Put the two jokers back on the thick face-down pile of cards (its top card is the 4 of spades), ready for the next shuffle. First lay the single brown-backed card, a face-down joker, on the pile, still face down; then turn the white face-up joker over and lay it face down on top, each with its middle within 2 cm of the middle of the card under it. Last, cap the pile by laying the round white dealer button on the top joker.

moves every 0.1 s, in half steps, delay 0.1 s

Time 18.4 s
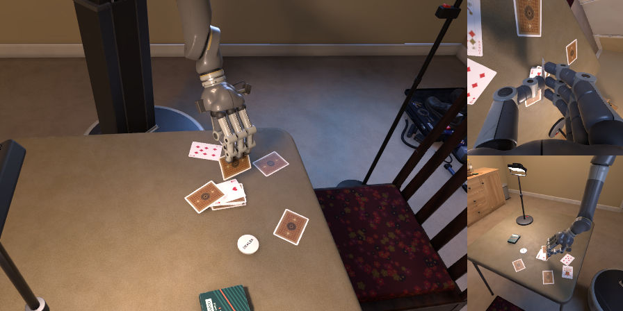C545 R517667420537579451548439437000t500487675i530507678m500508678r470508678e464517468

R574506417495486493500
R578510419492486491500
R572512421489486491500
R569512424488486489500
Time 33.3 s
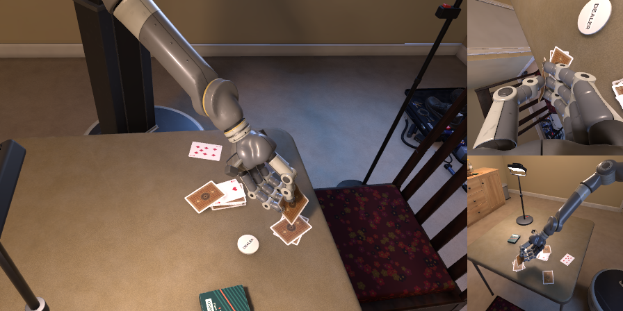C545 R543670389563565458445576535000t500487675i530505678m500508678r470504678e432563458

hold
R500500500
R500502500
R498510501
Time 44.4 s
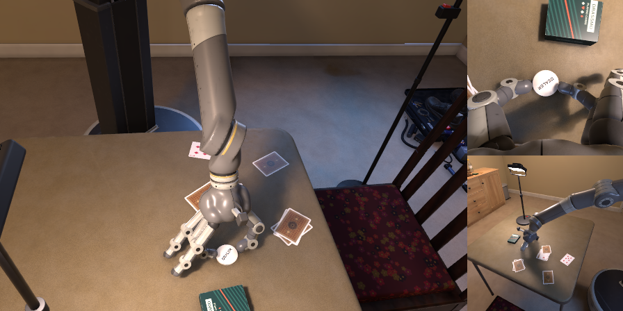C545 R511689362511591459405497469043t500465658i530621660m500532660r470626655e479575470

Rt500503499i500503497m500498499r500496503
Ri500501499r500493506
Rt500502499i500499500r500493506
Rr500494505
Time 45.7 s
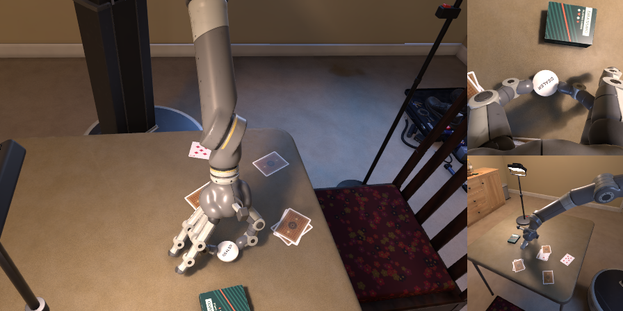C545 R511684362511591459405498469042t500467658i530613667m500532660r470616664e481567469

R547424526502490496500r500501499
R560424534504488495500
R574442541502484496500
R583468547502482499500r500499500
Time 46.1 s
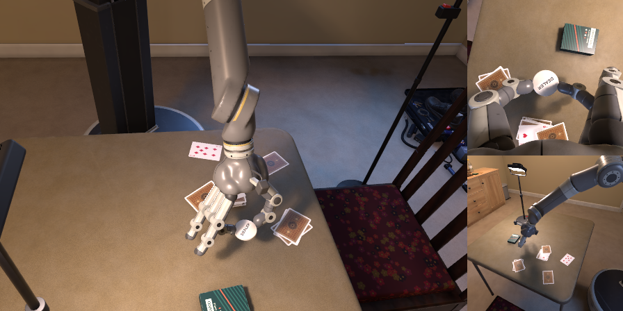C545 R522668367518590461408501461042t500467658i530612667m500532660r470615665e485547470

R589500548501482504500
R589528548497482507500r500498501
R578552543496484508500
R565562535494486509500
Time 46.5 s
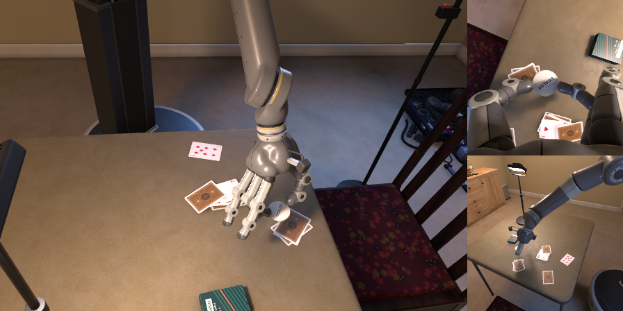C545 R541667378521591463414499449042t500467658i530612667m500532660r470614665e494545476

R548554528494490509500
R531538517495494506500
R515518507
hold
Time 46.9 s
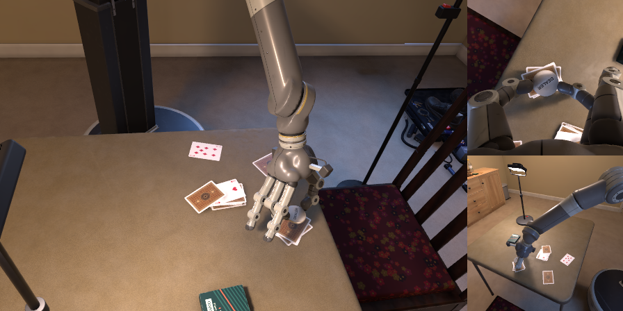C545 R552679384518590461419492443042t500467658i530612667m500532660r470613666e501558482

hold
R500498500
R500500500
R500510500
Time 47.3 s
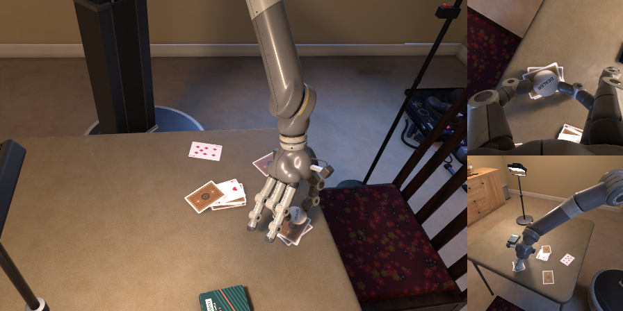C545 R552679384518590461419491442042t500467658i530612667m500532660r470613666e501559482

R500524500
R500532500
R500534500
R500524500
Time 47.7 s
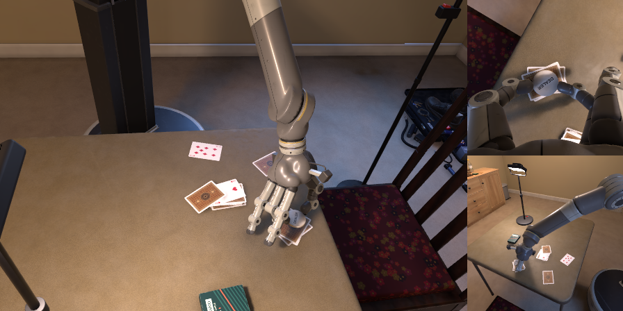C545 R552684384518590461419491443042t500467658i530612667m500532660r470613666e501564482

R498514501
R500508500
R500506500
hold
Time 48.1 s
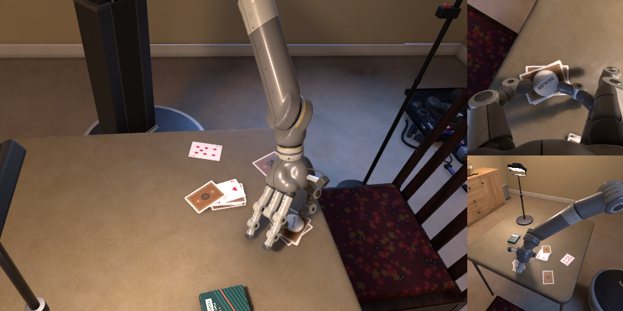C545 R552688384518590461419491443042t500467658i530612667m500532660r470613666e499569482

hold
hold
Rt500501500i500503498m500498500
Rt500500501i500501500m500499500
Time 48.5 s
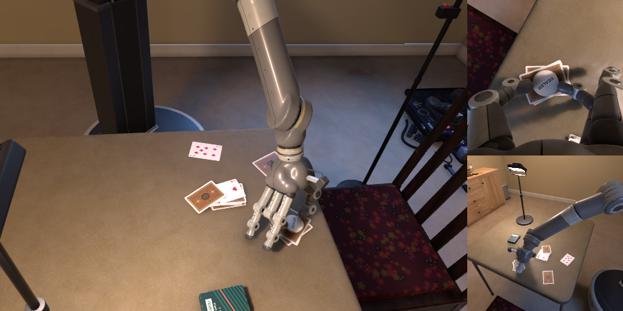C545 R552688384518590461419491443042t500467658i530612667m500532660r470613666e499569482

Rt500498500m500502500
hold
Rt500497500i500505497r500504497
Rt500498500i500508494r500507495
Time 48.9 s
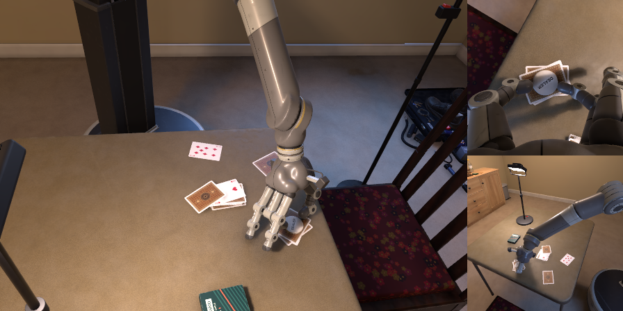C545 R552688384518590461419491443043t500466658i530613667m500533660r470613666e499569482

R500496500i500509493r500509493
R500490500i500506494r500507495
R499476503i500505496r500505496
R496462505i500505496
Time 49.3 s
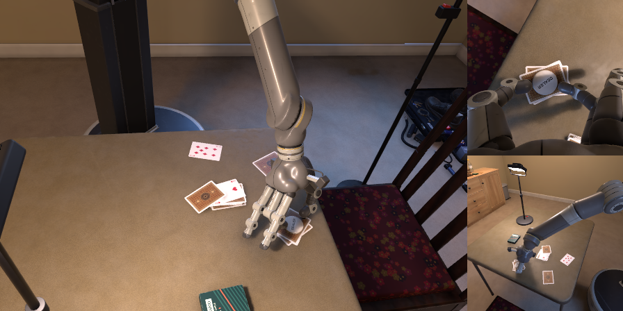C545 R552687384518590461419491442046t500464658i530621661m500534660r470622659e500568482

R490446514
R481436525i500503497
R473432538501500497500t500496506m500508511
R464438549500500493500t500488516m500516518
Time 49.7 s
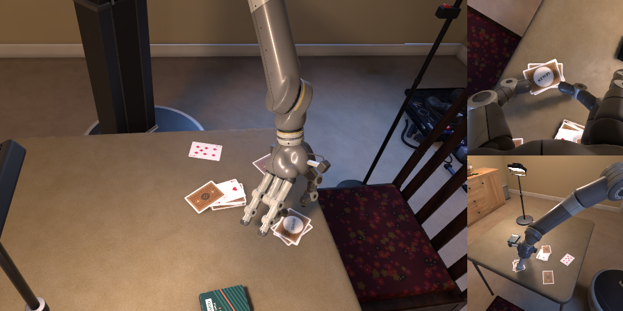C545 R550678386519590461419492443047t500464658i530624657m500534660r470624657e502551483

R458442556500500493500t500478516m500518514
R454446561500500490500t500473511m500520506
R457452561499500488500t500475504m500521502
R465462548500500490500
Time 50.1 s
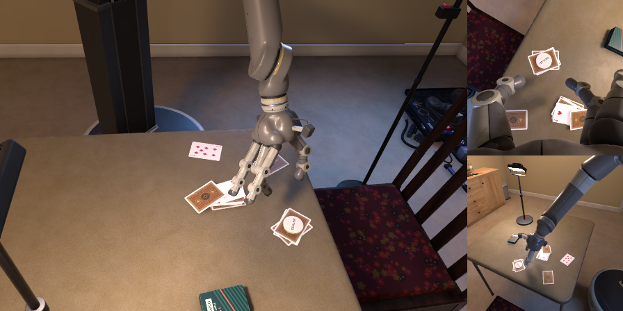C545 R541663399524588459418496443087t500444676i530624657m500554677r470624657e494524481

R478476532501498494500
R490490514
R498498504502500499500t500499500
hold
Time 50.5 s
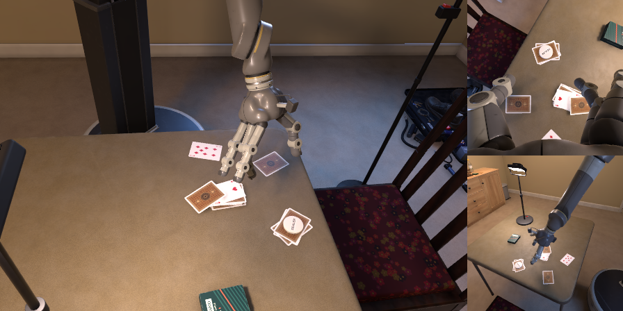C545 R536657407529586459419499442118t500428676i530624657m500570678r470624657e484514478

hold
hold
hold
hold
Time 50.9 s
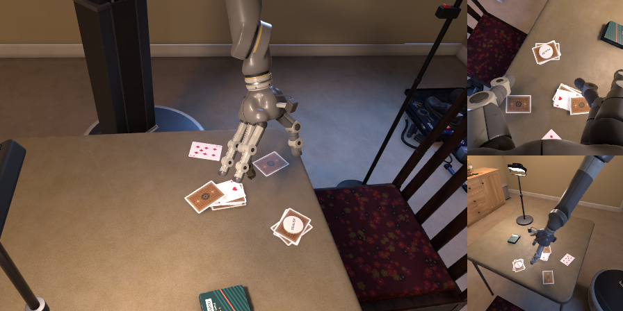C545 R536657407529586459419500442119t500427676i530624657m500570678r470624657e483514478

hold
hold
hold
hold
hold
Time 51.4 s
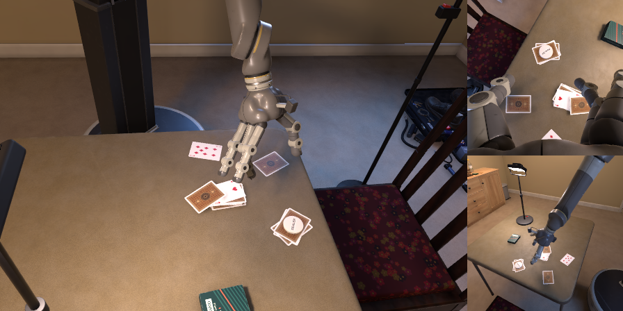C545 R536657407529587459418500442119t500427676i530624657m500570678r470624657e483514478

hold
hold
hold
hold
hold
